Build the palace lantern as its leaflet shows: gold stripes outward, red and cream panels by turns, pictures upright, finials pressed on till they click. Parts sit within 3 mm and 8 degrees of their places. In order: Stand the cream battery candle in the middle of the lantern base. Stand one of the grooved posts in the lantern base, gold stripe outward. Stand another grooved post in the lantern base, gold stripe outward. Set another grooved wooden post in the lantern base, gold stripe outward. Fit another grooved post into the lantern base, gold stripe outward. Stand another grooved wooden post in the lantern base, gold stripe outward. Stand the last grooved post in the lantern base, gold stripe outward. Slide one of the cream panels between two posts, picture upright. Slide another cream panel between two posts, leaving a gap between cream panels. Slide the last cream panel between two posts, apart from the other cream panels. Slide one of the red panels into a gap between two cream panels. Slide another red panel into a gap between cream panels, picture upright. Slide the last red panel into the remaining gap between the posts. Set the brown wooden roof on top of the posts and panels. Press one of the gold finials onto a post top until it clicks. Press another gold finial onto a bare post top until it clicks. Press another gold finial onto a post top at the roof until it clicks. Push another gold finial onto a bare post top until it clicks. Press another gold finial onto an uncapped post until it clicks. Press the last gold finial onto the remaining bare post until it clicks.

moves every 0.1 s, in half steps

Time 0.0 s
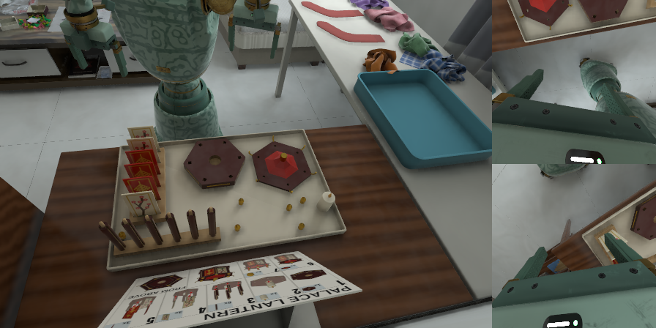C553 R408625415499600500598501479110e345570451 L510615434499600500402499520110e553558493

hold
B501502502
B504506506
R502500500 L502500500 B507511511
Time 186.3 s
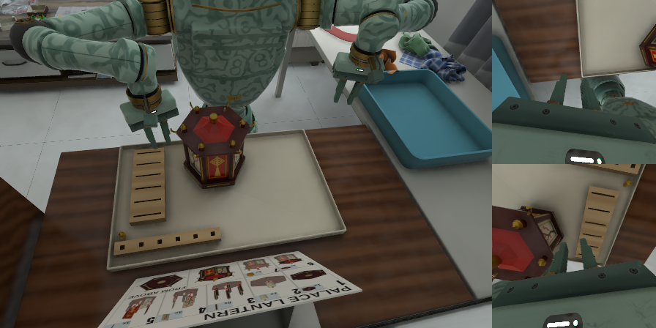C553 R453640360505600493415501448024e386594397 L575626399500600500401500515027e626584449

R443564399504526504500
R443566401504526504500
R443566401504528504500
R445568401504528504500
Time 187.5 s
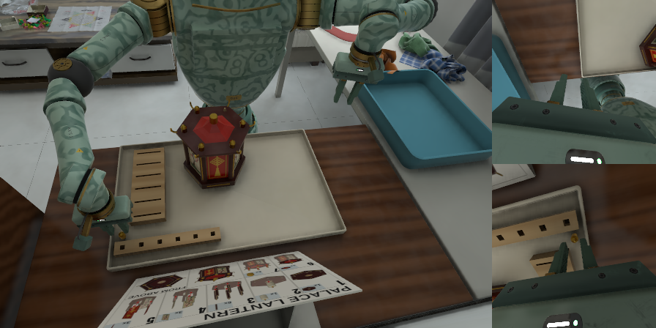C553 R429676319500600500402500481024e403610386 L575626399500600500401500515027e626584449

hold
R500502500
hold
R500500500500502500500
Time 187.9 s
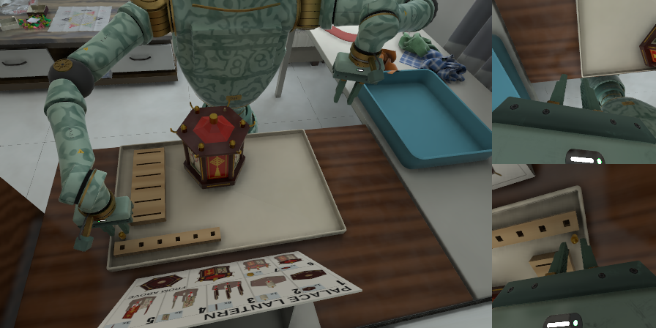C553 R429676319500600500402500481024e403610386 L575626399500600500401500515027e626584449

hold
R500498502500500500500
hold
hold
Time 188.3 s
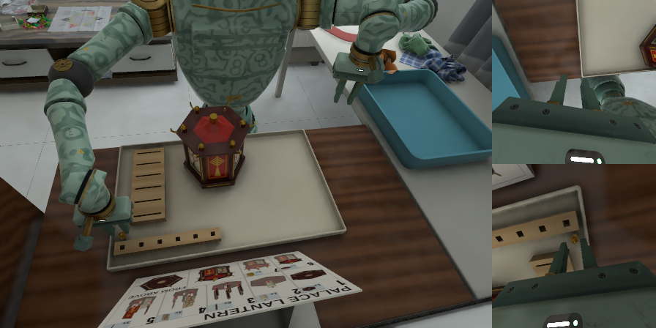C553 R429676319500600500402500481024e403610386 L575626399500600500401500515027e626584449

R500506500500500500497
R500512500
R500518502
R500520502
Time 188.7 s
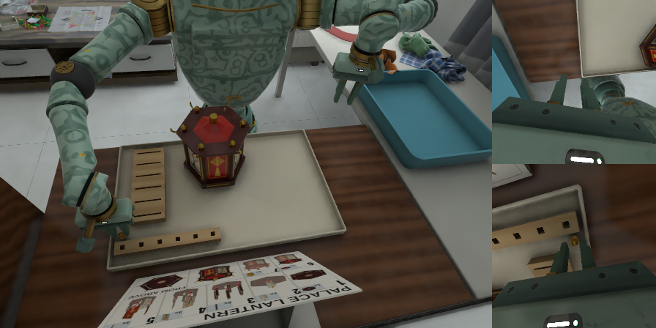C553 R429679319500600500402500481021e403612386 L575626399500600500401500515027e626584449

R500520502
R500518500
R500514500
R500510500
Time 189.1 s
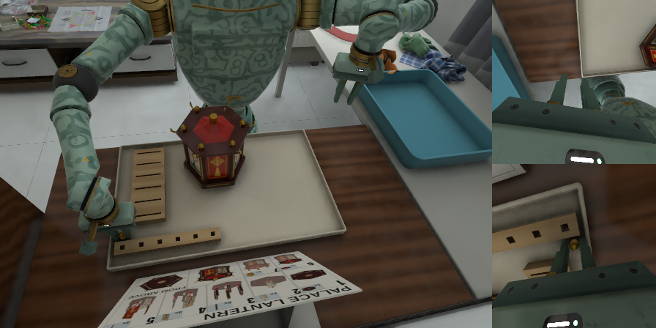C553 R429683319500600500402500481021e404614386 L575626399500600500401500515027e626584449

hold
R500500502500500500479
hold
hold
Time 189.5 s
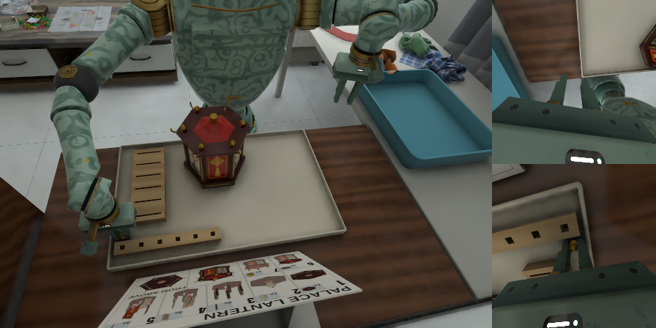C553 R429684319500600500402500481015e404614386 L575626399500600500401500515027e626584449

hold
R500496500
R500476500
R504448504
R514416519
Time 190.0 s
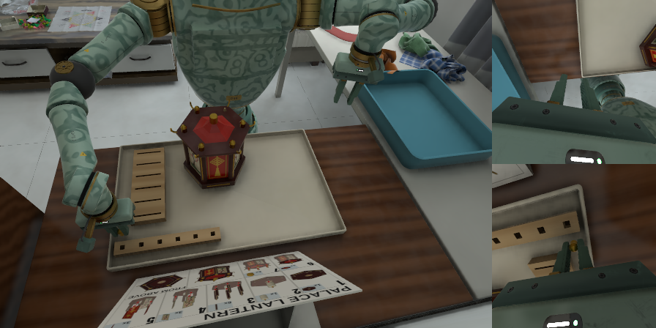C553 R430677319500600500402500481015e403612386 L575626399500600500401500515027e626584449

R525396536
R539388554
R550392567
R558400575
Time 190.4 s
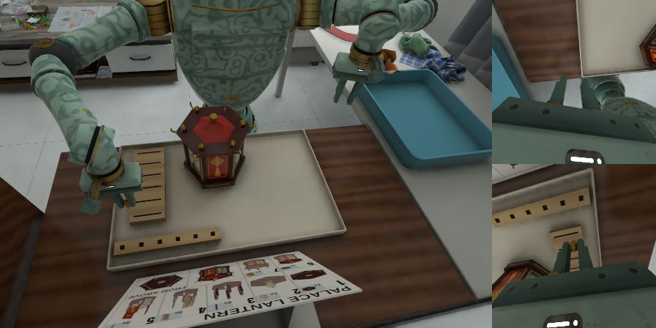C553 R437657328500600499402500482015e396601389 L575626399500600500401500515027e626584449

R561406582
R565412586
R568416590
R570424593
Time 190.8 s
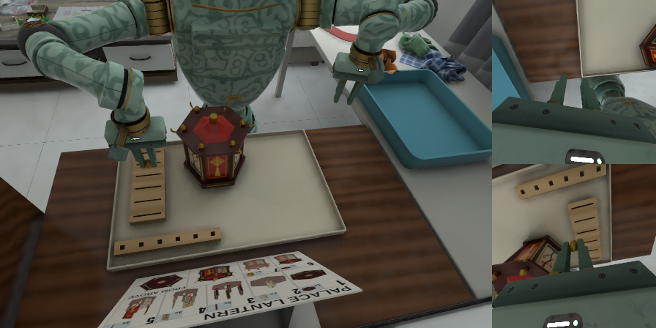C553 R452636348500600499402500482015e394593391 L575626399500600500401500515027e626584449

R574430595
R576438597
R577444601
R579456603
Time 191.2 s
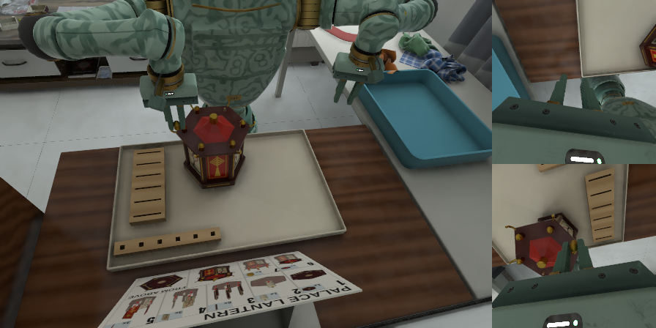C553 R468624367500600499402500482015e399586389 L575626399500600500401500515027e626584449

R583466606504498500500
R585480608
R585496608
R577524601
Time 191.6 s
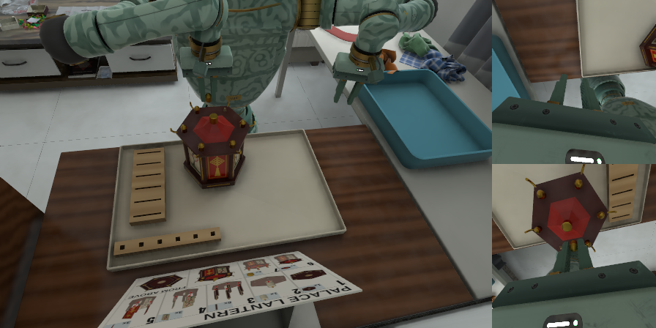C553 R485621389500600499402499481015e413584383 L575626399500600500401500515027e626584449

R568548588
R545558560
R521556530
R505542510
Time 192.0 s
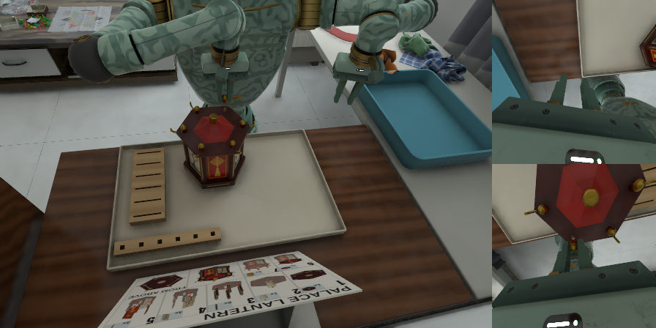C553 R493633399500600500402500481015e425592379 L575626399500600500401500515027e626584449

R502524504500500500500
R502512500
hold
hold
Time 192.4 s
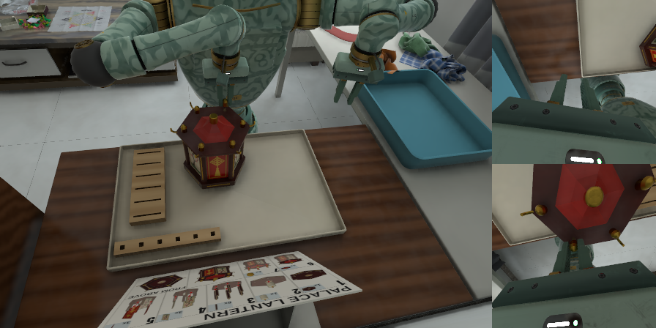C553 R493635399500600500402500481015e425594379 L575626399500600500401500515027e626584449

hold
R500500502
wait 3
R500502502
R500506502
R500510502
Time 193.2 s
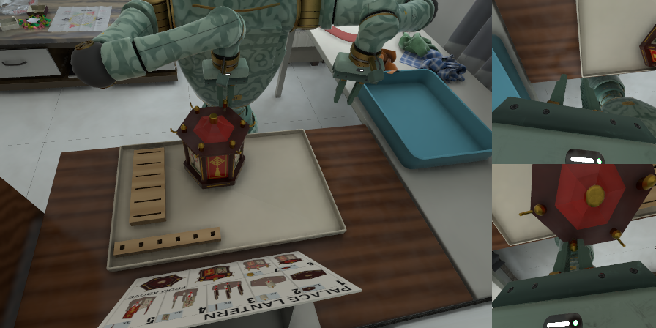C553 R493636399500600500402500481015e425594379 L575626399500600500401500515027e626584449

R500510502
R500510502
R500508502
R500510500
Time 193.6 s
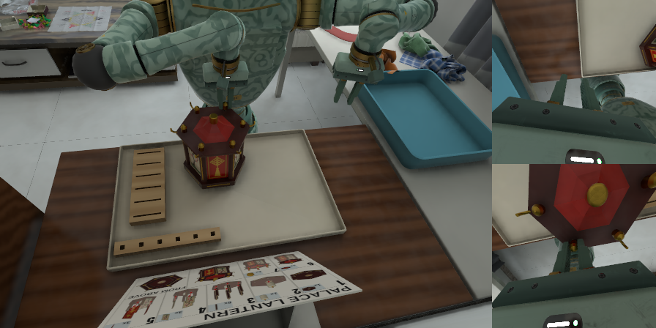C553 R493638400500600500402500481015e425596379 L575626399500600500401500515027e626584449

R500510500
R498512502
R498512502
R500512502
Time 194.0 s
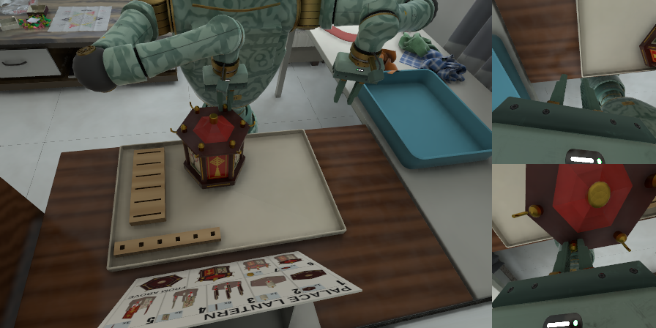C553 R493640400500600500402500481015e425597378 L575626400500600500401500515027e626584449

R500514500
R500518500
R500518500
hold
hold
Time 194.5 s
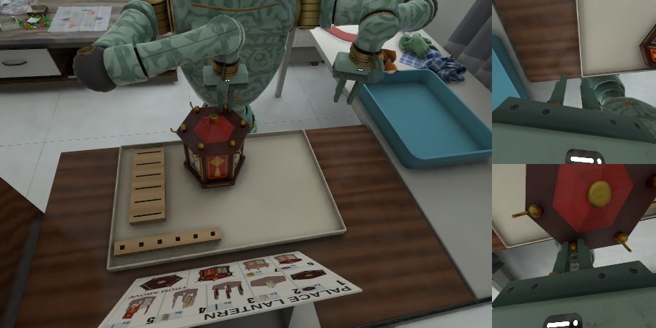C553 R493641400500600499402500481015e425597378 L575626400500600500401500515027e626584449

R498508500
R498500502
R498496502
R500494502
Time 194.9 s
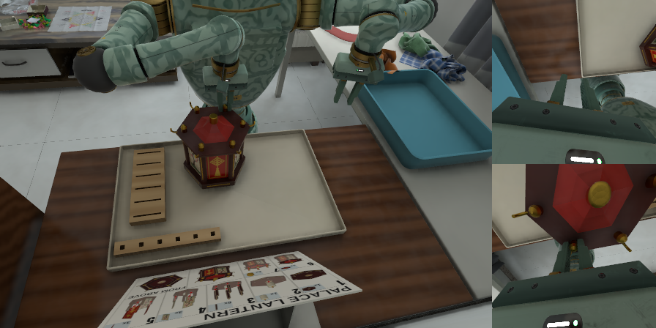C553 R493640400500600500402500481015e425597378 L575626399500600500401500515027e626585449

hold
hold
hold
R500500502
R500502502500500500512
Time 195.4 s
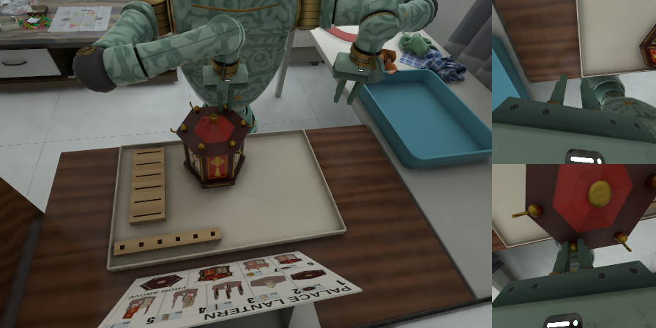C553 R493640400500600500402500481015e425597378 L575626399500600500401500515027e626584449

hold
hold
R498500500
R498496500
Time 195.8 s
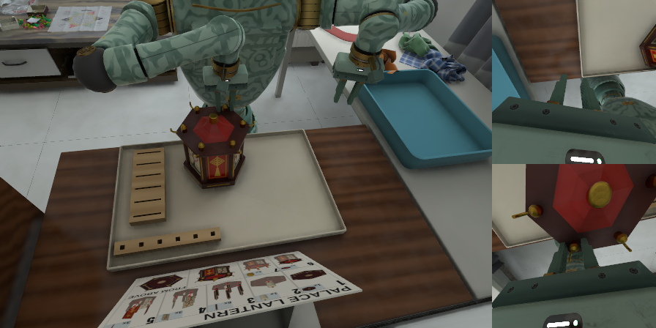C553 R493641400500600500402500481027e425597378 L575626399500600500401500515027e626584449

R500474500
R498446500
R484416495
R465398487
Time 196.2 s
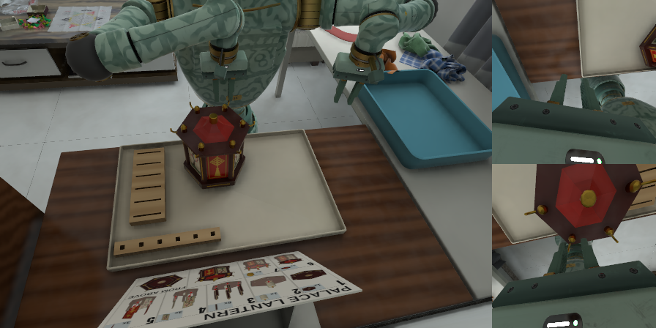C553 R491628398500600500402500481027e424591379 L575626399500600500401500515027e626584449

R442398475
R423410465
R406430456
R394452450500500500500
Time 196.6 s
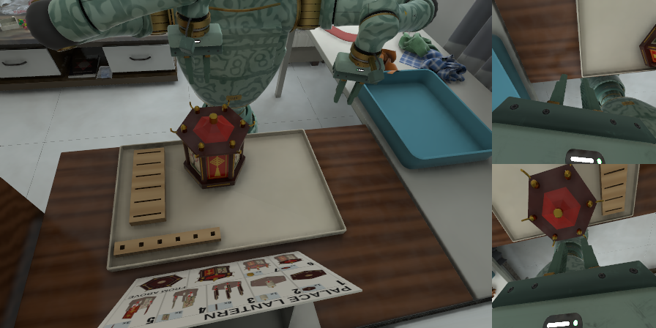C553 R475611391500600500402500481027e408579387 L575626399500600500401500515027e626584449

R388476446
R385498444
R385518444
R386530446
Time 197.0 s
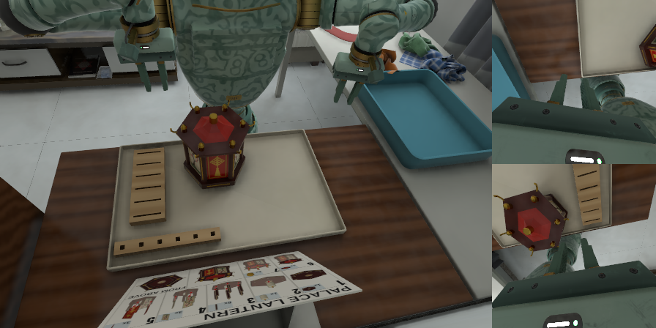C553 R451611379501600501402501481027e388580399 L575626399500600500401500515027e626584449

R390536448
R396536451
R415526460
R438512470
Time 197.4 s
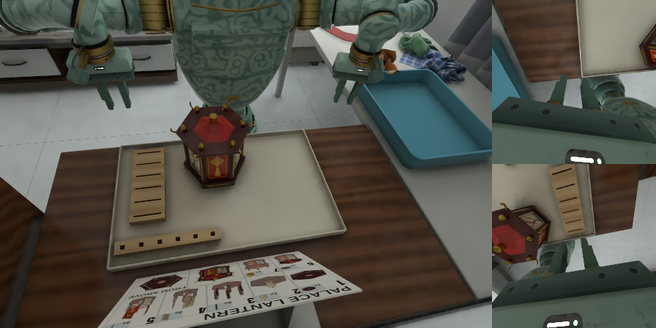C553 R433617371501600501402501481027e376585410 L575626399500600500401500515027e626584449

R467502485
hold
R498502500
hold
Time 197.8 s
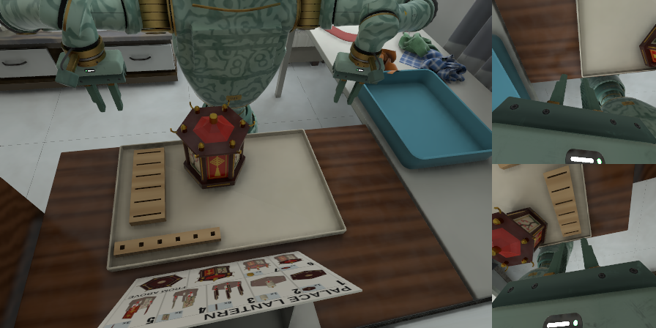C553 R429617369500600500402500481027e375586411 L575626399500600500401500515027e626584449

hold
hold
hold
hold
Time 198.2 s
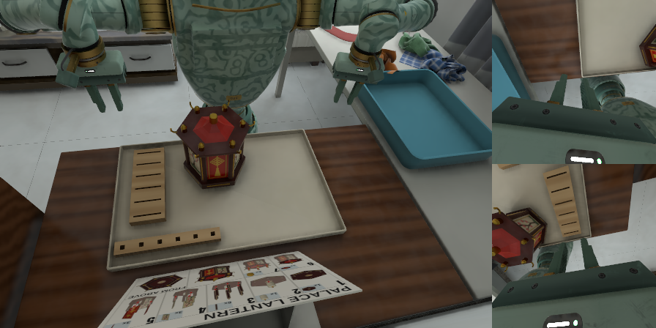C553 R429617369500600500402500481027e375586411 L575626399500600500401500515027e626584449

hold
hold
hold
hold
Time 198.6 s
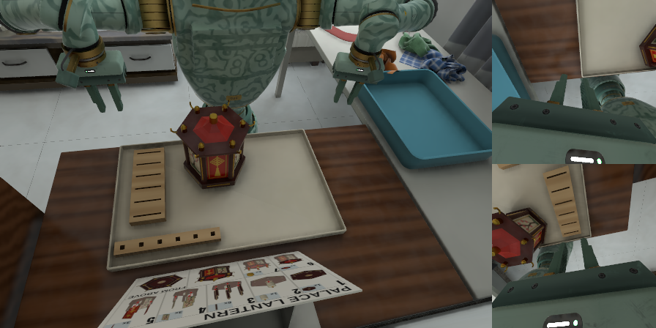C553 R429617369500600500402500481027e375586411 L575626399500600500401500515027e626584449

done
